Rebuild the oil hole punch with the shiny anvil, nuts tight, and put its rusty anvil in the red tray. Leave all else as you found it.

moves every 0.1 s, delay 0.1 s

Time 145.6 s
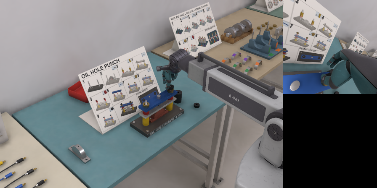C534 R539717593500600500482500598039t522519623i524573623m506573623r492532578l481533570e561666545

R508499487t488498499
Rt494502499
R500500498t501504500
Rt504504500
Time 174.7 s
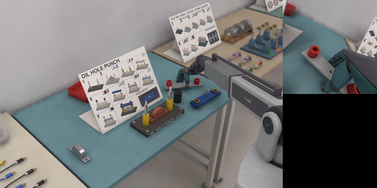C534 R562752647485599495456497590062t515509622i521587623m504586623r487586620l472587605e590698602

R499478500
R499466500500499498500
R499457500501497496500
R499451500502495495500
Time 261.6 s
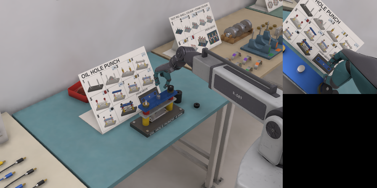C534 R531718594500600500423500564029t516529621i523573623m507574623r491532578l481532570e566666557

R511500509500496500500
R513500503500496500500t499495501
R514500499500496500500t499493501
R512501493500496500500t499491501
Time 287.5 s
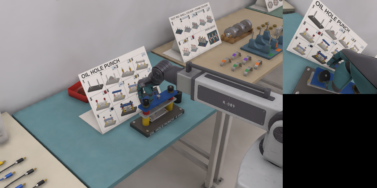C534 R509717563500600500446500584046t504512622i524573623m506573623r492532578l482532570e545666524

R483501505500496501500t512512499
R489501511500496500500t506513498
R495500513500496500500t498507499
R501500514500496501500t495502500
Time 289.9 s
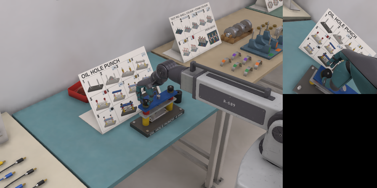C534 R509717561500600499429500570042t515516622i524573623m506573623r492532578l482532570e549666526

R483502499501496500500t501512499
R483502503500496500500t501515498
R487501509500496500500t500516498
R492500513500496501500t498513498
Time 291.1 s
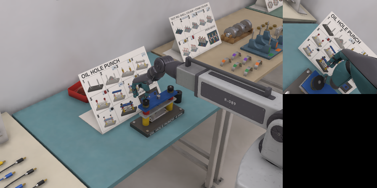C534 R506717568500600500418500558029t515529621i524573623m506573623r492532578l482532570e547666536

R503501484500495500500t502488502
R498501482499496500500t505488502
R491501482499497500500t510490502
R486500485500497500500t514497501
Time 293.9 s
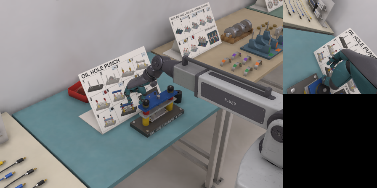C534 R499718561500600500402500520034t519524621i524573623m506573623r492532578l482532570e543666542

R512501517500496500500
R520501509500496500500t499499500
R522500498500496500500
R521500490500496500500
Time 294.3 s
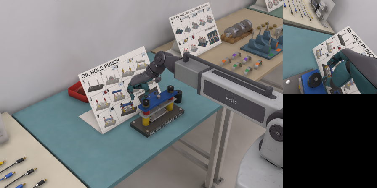C534 R504718567500600500401500514036t515522622i524573623m506573623r492532578l482532570e547667547

R516500481500496500500
R510500479500497500500
R505499485499498500500
hold
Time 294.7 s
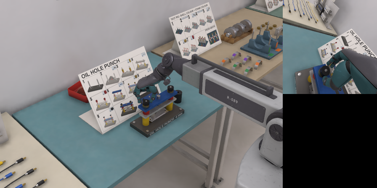C534 R511718559499600501400499509037t515522622i524573623m506573623r492532578l482532570e554666540

hold
hold
R500500501500504499500t500504500i500494500m500497500
R500500501500508499500t500505500i500493500m500495500
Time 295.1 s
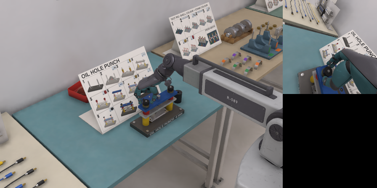C534 R511718559499600500400499508036t515522622i524573623m506573623r492532578l482532570e554666541

R500500500500510500500t500505500i500492500m500495500
R499500500500510500500t500499500i500493499m500495500
R499500501500507500500i500493499m500495500
R500500501i499499500m500495500
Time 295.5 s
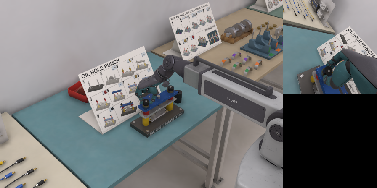C534 R511718559500600500402500521027t514524622i524565623m506567623r492532578l482532570e554666537

R501500501500502500500m500497500
Rt503523493i498490498m499490496r500499498l501500499
R500500501500501500500t506542479i497477492m499479489r500499496l501499496
R500500501500501500500t509552466i495469487m498471483l502499496
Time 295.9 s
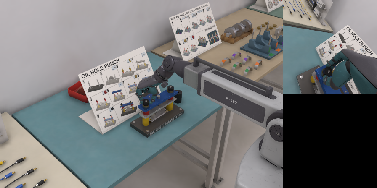C534 R511718559500600500403500525024t515525622i524563623m506565623r492531578l482532570e554666536

R500500501500502500500t507548469i495472488m498473484r500499496l502500496
R500500501500505500500t505542477i494478492m497477488r500499496l502500496
R500500501500521500500t505540478i496478492m498478488r500499496l501499496
R500501502500539499500t506544474i499473490m498476487r500499496l501499496
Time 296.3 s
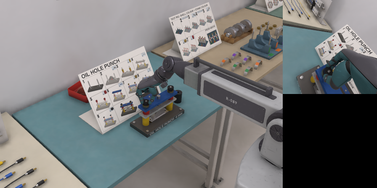C534 R511718558500600500405500531021t516527621i519563623m507564623r492530572l484531563e554666533

R500501501500549499500t506548469i498470487m497473484r500499496l500499496
R500501500500551499500t508549467m495470483r500499496
R500501501501551499500i496470487r500499496l500500498
R501501501501551499500r500500496
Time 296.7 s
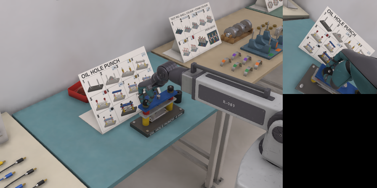C534 R511718559500600499439501579020t515528621i523562623m506565623r492529568l483530559e549666522

R501501500500552499500l501501499
R501501500500552499500
R501501500500551499500r500500497l500501499
R501500500500550499500
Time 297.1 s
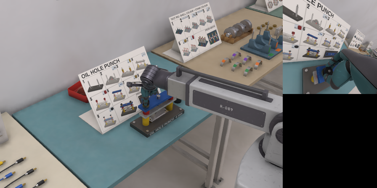C534 R511718559499600500507500600020t515529621i524562623m506565623r492529566l484531557e533666517

R500500499499543499500
R500500499499535498500
R500500499499530499500
R500500498499528499500
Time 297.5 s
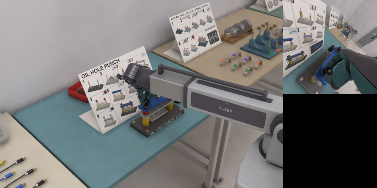C534 R511717560499600501564500577020t514529621i524562623m506566623r492529564l483531556e517666521

R500500498499518499500
hold
R501500497499502500500m498468481
hold
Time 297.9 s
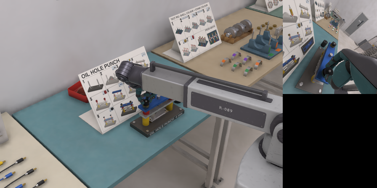C534 R511717560500600501581499558020t511529621i524561623m506566623r492529564l483531556e511666526

hold
R500500498499512500500
R500500498499524500500
R500500498499529500500t513548467
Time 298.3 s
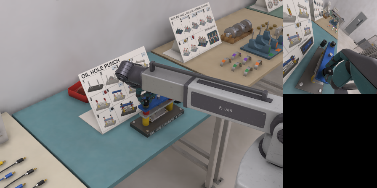C534 R511718560500600501587499549020t511529621i525561622m507566623r492529564l483531556e508667529

R500500497499528500500
R500500497499519500500
hold
Rt517548467m497467480
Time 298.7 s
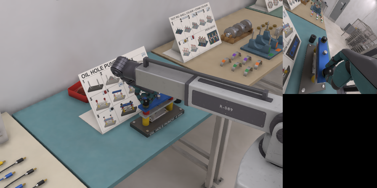C534 R511718560500600501598499521019t509529620i525560622m507567623r492529564l483531556e505667535

hold
Rt515541478i495479492m497474487
Rt505515496i498493498m499491497
R499500496499500501500t499500500i501499500m499501500r500500501
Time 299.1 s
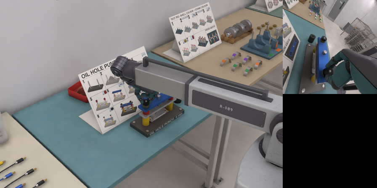C534 R511718560501600501598499520021t509528621i521562623m509567623r492529564l483531556e505667535

R499500496499499501500t499500499i503499499r500500499
R499500497499495500500t499500499i501499499m499500499r500500499
R500500498499475500500t499499499i500499499m499500499r500500499
R500500498499454500500t500497500i499500500m499502500
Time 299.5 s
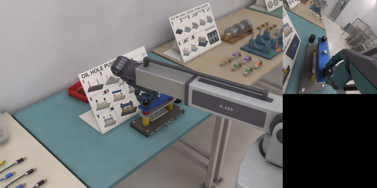C534 R511717560500600501597500523025t509527621i525564623m508570624r492529564l483531556e505666534

R500500499500441500500t502493500i499505500m500505499r500500503l500500502
R500500500500438501500t505493501i499509500m500506500l500500508
R500500500500438501500t505497501i498509500m499503500r499501509l500500510
R500500500500438501500i499504500m499499500r499501506l500501509
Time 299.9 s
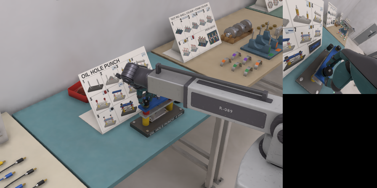C534 R511717559500600499546501589038t512520621i524572623m507575623r493529568l483531561e525666518

R500500499501438501500i500499500r499501504l500501506
R501500500501439501500t501501501m500498500r500501503l500501505
R501500500501441502500i500499500r500501503
R501499501500444502500r500501503
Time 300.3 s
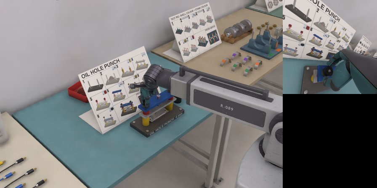C534 R511718559502600499461501592037t514521622i524573623m506573623r492530576l482532568e545666520

R501498502501462502500l500501502
R500498503501483502500
R499500501
hold
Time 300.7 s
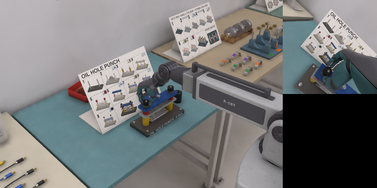C534 R511717559500600501425500567036t514522622i524573623m506573623r492531578l482532570e551666525

Rt501502500m500498500
Rt501505500i500497500m500495500
R500501501499501500500t500506500m500494500
R500501500t500502500i500496500m500494500
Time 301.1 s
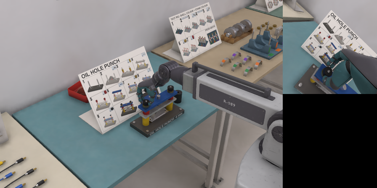C534 R511717559500600500426500567032t515524622i524571623m506570623r492531578l482532571e551666525

R500501500500502500500t500500499i500496500m500494499
Ri500496500m500499499
R500501501500502500500i500496500
Ri500496500
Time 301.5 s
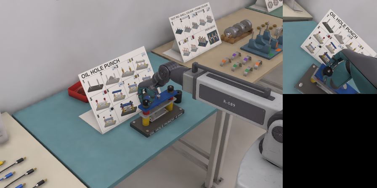C534 R511718559500600500427500568028t515524622i524567623m506567623r492531578l482532571e551666525

R500500500500501500500
R500500500500501500500t502518495i499492498m499491497r500500498l501500499
R500500501500502500500t505538483i497481494m499481492r500499496l501499496
Rt508551468i496471488m499472485l502499496
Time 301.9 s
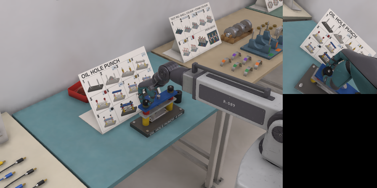C534 R511718559500600500429500570024t515526621i524565623m506566622r492531577l482532570e551666524

R500500501500501500500t509550467i496471488r500499496l502499496
R500500501500501500500t510550466i496469487m499472484r500499496l502499496
R500500501500503499500r500499496l501499496
R500500501499519499500r500499496l501499496
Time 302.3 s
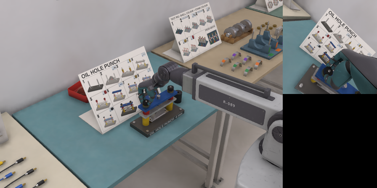C534 R511718559500600500430499571021t513528621i523564623m505565622r492530573l484531564e551666524

R499500501499538500500t510549468i495470488m499472485r500499496l501500496
R499500501501535500500t512548469i495471488m499472485r500499496
Rt516550466m498470483r500499496l500500498
R502500502500504499500i494475489m498469482r500499496l500500498
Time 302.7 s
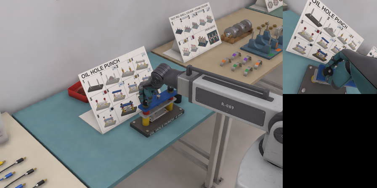C534 R510718559499600501463499593019t511529621i525560622m506566623r492528568l484530559e543666518

Rr500500496
R503500502500501500500
R503500501500510500500
R502500501499522500500
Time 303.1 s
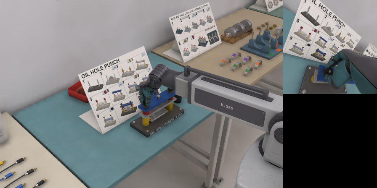C534 R510718559500600501464499593019t511529621i525560622m507566623r492528566l484530557e543666518

R502500502499520499500t515549466r499501498l500501500
R503499502500510499500t517549465m497467481
hold
Rt519549465r500500498
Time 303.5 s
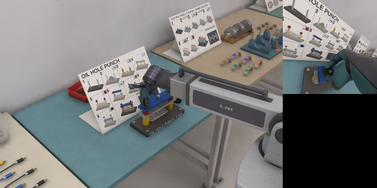C534 R510718559500600501485499599018t508529620i525558622m508567623r492529565l483531556e538666516

Rt518547471i495480491m497471484
Rt508521492i497492497m498487495r500500499
R504500501499500500500t499500500i501500500m500501500r500500501
Rt499500500i501500500
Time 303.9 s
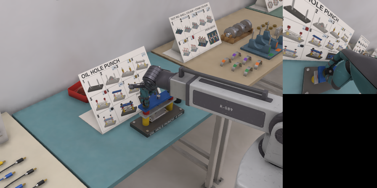C534 R510718559500600501485499599019t509529621i524559622m507567623r492529564l483531556e538666516

Rt499500500
Rt499500499i499499499m500500499r500500499
R502499501t499499499i499500500m500502500
R501492501t501495499i499505500m500505500r500500502l500500502
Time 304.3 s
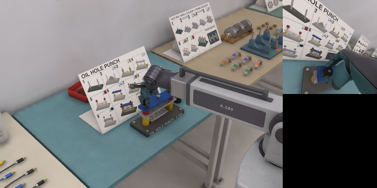C534 R511718559499600500485499599025t508526621i526562622m508570623r492529565l483531557e539666517

R501482500t504491500i500512500m499508500r499501505l500499505
R503471498500489500500t506491501i499517500m499510500r499501505l499500509
R506463496500474500500t505491501i498515500m499510499l500500505
R509459494499464500500t503492501i498512500m499510500r500501503l500500505
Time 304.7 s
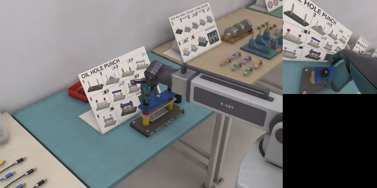C534 R511711558500600500480500598043t512519621i526574623m507578623r491529570l483531561e540660516

R509459494500459500500t501491501i499510500m500510500r500501503l500500505
R508464495500463500500t501491501i500508500m500509500r500501503
R506472496500471501500i500504500m500505500r500501503
R504484498499482501500m500501500r500501503l501501502
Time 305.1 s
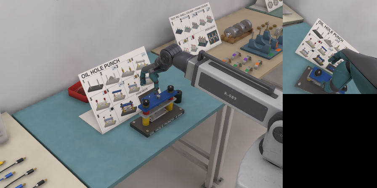C534 R515694555501600501433500575067t514508622i524589623m507591623r491531575l482530567e554647520

R501494500m500498500l501501502
Rr500500501l500501502
hold
R500500501500500500500
